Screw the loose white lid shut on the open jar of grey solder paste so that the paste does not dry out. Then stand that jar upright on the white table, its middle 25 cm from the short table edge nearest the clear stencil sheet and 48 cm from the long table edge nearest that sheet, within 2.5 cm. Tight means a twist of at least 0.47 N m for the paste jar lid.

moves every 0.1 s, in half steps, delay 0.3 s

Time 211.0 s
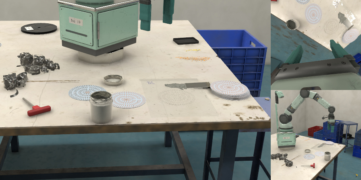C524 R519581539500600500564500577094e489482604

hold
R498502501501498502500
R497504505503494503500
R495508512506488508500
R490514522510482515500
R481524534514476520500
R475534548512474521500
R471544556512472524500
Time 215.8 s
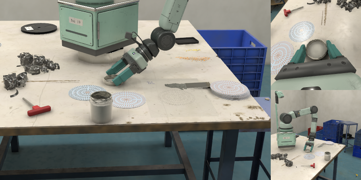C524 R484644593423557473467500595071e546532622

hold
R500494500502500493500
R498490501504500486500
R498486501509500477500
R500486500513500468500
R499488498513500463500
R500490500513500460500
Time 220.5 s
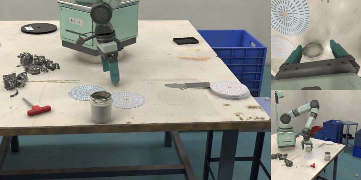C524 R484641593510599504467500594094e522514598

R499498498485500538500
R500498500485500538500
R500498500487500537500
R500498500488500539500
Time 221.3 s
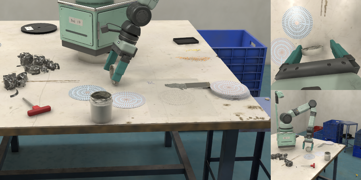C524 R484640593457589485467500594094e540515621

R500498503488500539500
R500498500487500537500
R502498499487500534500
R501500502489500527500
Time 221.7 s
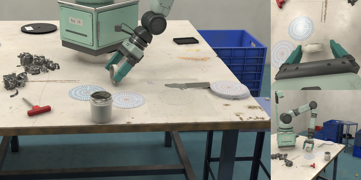C524 R484640593436573478467500594094e541519621

R501500502493500519500
R501500502498500510500
hold
hold
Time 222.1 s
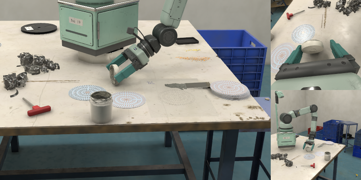C524 R485640593420554472467500594094e546529623

R499500498500500500466
hold
hold
hold
hold
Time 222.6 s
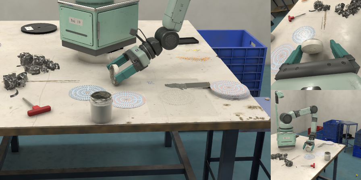C524 R485640594418550472467500595094e547531623

hold
R500498500
R500490500500500497500
R499480496504500492500
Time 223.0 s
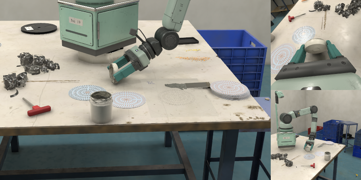C524 R485640593418550472467500595070e547531623

R501470483506500482500
R501460470509500474500
R503454453511500467500
R503454438513500466500
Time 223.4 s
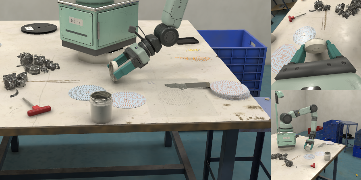C524 R485637593420554472467500594070e546528623

R504452424512500464500
R503454419512500464500
R503466419512500464500
R503476417513500463500
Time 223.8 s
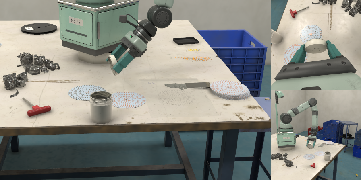C524 R485628582435573478467499594070e533508616

R504486415512500464500
R504494418512500464500
R501500418512500464500
R503502417513500463500
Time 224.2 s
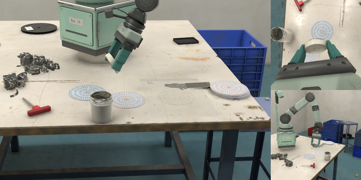C524 R486621565456589485467500594070e509493604

R504502418513500463500
R503500417512500464500
R501502418512500464500
R504502424512500464500
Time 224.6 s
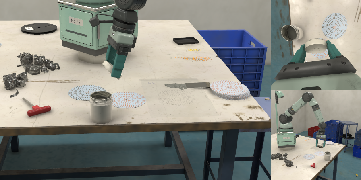C524 R487621550477597492467499594070e484493591

R503502438512500464500
R503500451511500467500
R501500470508500475500
R501500483504500483500
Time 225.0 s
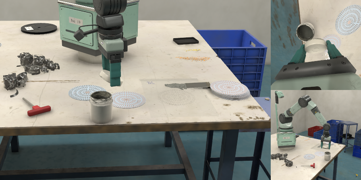C524 R488621532505600502467500595070e460502582

R500500494
hold
R500500500500500500500
hold
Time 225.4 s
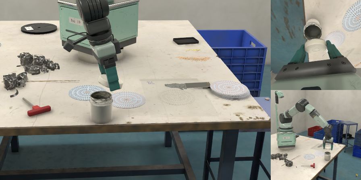C524 R488620526521597507467500594070e448511578

R499502498
R493512495
R488520492
R485524492
R486522493
R486520496
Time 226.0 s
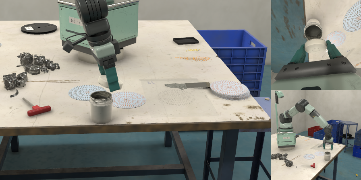C524 R487621525521597507467500594070e447512578

R489516496
R489510496
R486506496
R486502496502500496500
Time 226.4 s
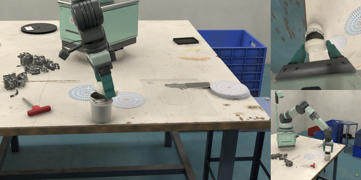C524 R484626524521597507467500594070e446516576

R489502496504500492500
R493502498507500484500
R496504498508500478500
R496506498508500475500
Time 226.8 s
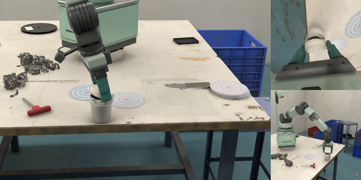C524 R482627523522597508467500594070e444518576

R497506500508500475500
R500506500508500478500
R500510500506500482500
R501512502
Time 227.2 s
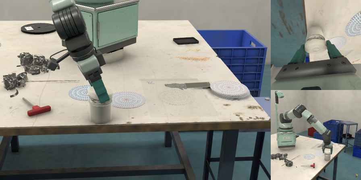C524 R481628523534593512467500594070e435525576

R500512500
R503508500
hold
R503506500500500500500
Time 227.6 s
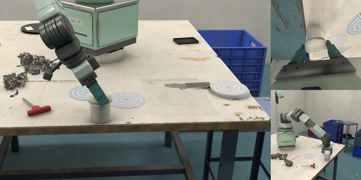C524 R481630523547587516467500594070e430532576

hold
hold
R503506500500500500515
hold
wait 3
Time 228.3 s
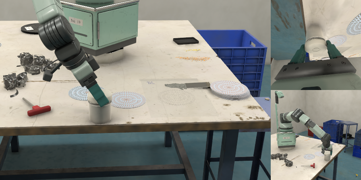C524 R480630523547587517467500594070e430532576

hold
hold
R500500500498496507500
R500500500495490512500
R500502500493486519500
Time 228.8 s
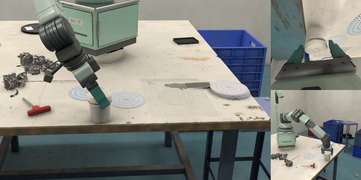C524 R481631523547587517467500594085e430533575

R497504500491482523500
R500502500488480526500
R498502501486480527500
R498502501485480526500
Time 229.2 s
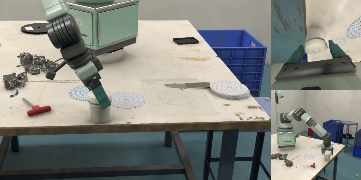C524 R481631523539590516461500592085e434530575

R499502498485480523500
R499504498485480523500
R499504498485482523500
R499502498486484520500
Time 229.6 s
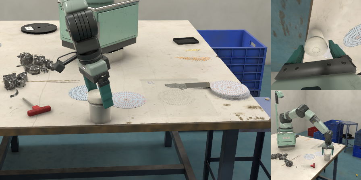C524 R480632523518598511447500585085e443523574

R497502500489484515500
R497502500494466508500
R499502498497446503500
R500500500500426500500
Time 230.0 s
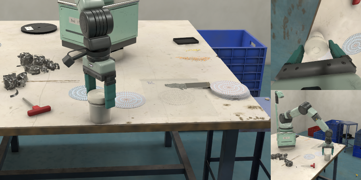C524 R480633523502600502437500577085e452518574

R501500502500412500500
R500500500500404500500
R500500500500408500500
R500500500500418500500
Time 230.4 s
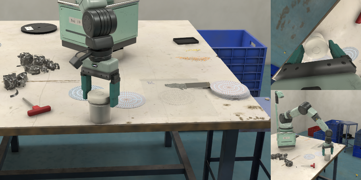C524 R480633523500600500410500544085e452517574

R500500500500430500500
R500500500500460500500
R500500500
hold
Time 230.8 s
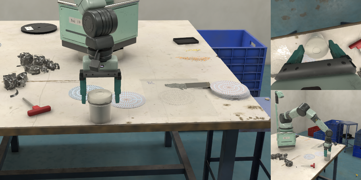C524 R480633523500600500401500483085e447520574

R500500500500500500475
hold
hold
hold
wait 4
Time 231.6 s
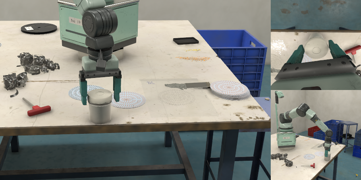C524 R480633523500600500404500471085e445521574

hold
hold
R500506500500510500500
R500512503500524500500e500508497
R500514503500550500500e506504498
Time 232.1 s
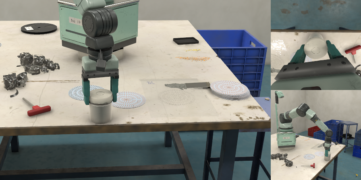C524 R480633523499600500404499471069e445521574

R500514503500574500500e519498497
R500514503500594500500e529492497
R500514503500608500500e534490497
R500516503500612500500e537490498
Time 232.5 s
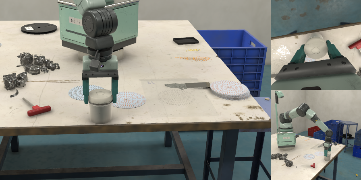C524 R480633523499600500401499489069e446521574

R500516503500616500500
R500516503500616500500
R500516503500614500500
R500516503500614500500
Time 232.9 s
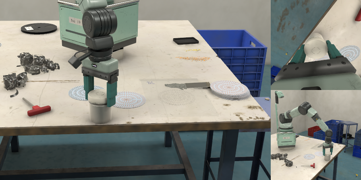C524 R480633523500600500424499565069e452518574

R500516503500616500500
R501516502500614500500
R501516502500616500500
R501516502498616501500
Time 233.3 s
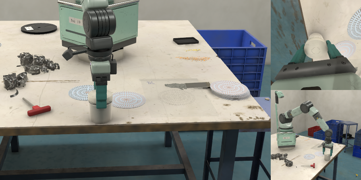C524 R480633523500600501493499600069e459515575

R501516502498614501500
R501516502500616500500
R501516502500616500500
R500516503500614500500
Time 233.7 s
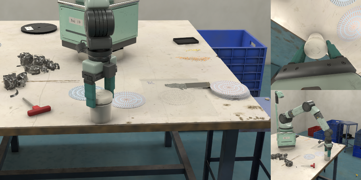C524 R480633523500600500568499573069e467513575

R500516503500616500500
R498516501501618502500
R498516501501618502500
R498516501501614502500
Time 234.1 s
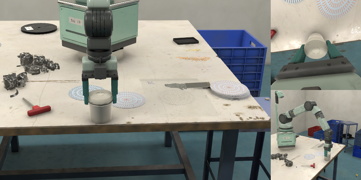C524 R480633523501600500599499512069e475513576

R498516501501614502500
R498516501501616502500
R498516501501616502500
R497516503500614500500
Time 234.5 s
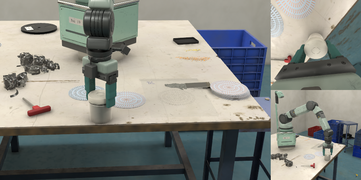C524 R480633523501600500570499428069e484514577

R497516503500616500500
R498516504503616500500
R501516504500608500500
R501514504500584500500
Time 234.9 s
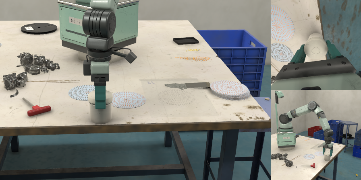C524 R480634522500600499496499400069e492516578

R500512503502552499500
R500508503502530499500
R501504502500518500500
R501504502500510500500
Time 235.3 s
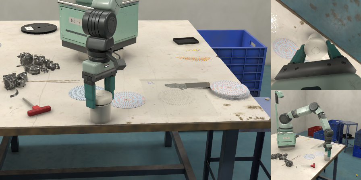C524 R480634522500600499436499423069e499520580

hold
hold
R501504502502500499516
hold
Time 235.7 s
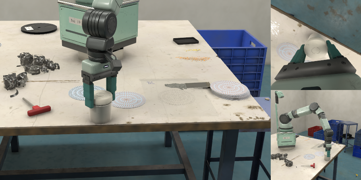C524 R480634522500600499428499431069e500520580

hold
hold
R499498498500496500500
R500498500500470500500
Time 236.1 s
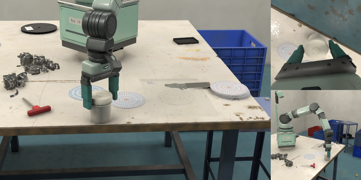C524 R480634523500600500428500431085e500521580

R500496500500438500500
R500498500500410500500
R500498500500394500500
R500500500500390500500
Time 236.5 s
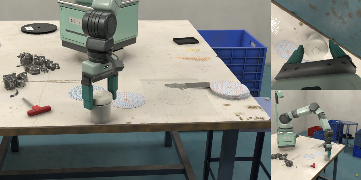C524 R480634523500600500434500425085e500520580

R500500500500388500500
R500500500500386500500
R500500500500386500500
R500500500500386500500
